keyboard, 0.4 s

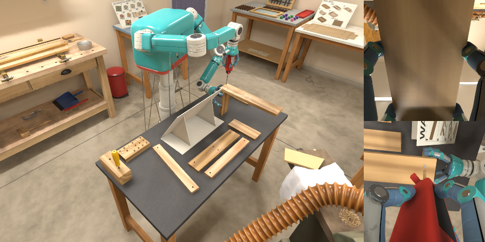R 293 644 1285, 1 100 1, -11 -1 99, 35, tips 0 -23 122, 24 0 122, 0 26 122, -25 0 122. L 301 895 1304, 72 -1 -69, 50 71 50, 108, tips 0 60 124, 61 0 124, 0 -61 124, -60 0 124. Base. Camera 1033, 0 65 76, 100 -1 0

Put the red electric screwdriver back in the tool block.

R> f1 w1 x15 L> x15
